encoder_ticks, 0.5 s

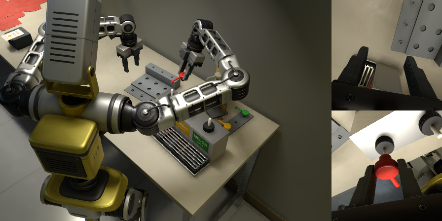R joints 114 62 -104 95 -57 98 -92, 403 -282 278, -22 29 -93, -80 -59 1, 32. L joints 103 3 -96 71 105 -90 -52, 467 -41 239, 0 0 -100, 87 -50 0, 54. Torso joints 403. Base. Camera -559 -400 1062, 68 14 -72, 19 -98 0
3344,2754,868,3123,1397,3166,1004,32,3226,2082,960,2860,3238,1026,1453,54,403,0,0,2048

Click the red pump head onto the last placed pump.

3326,2732,878,3127,1411,3160,969,22,3225,2082,960,2860,3238,1027,1453,54,403,0,0,2048
